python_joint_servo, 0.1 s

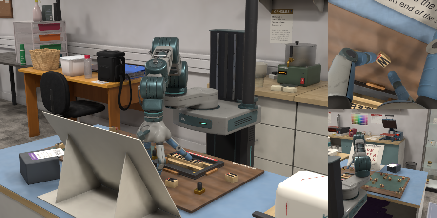R joints 9 -44 54 60 0 66 148, 645 261 64, 0 0 -100, -40 -92 0, 40, tips 0 -30 158, 124 0 139, 0 30 157, -124 0 138. Torso joints 572. Base. Camera 1594 1189 585, -71 -66 -24, -68 73 -1
arm.servo_j([0.162, -0.762, 0.942, 1.047, 0.004, 1.151, 2.579])
arm.gripper.move(0.040)
arm.move_thumb(0.000, -0.030, 0.158)
arm.move_index(0.124, 0.000, 0.139)
arm.move_middle(0.000, 0.030, 0.157)
arm.move_ring(-0.124, 0.000, 0.138)
torso.move(0.572)
base.move(0.000, 0.000, 0.000)

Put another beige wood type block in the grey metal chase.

arm.servo_j([0.166, -0.765, 0.967, 1.062, 0.004, 1.109, 2.577])
arm.gripper.move(0.034)
arm.move_thumb(0.000, -0.025, 0.158)
arm.move_middle(0.000, 0.025, 0.157)
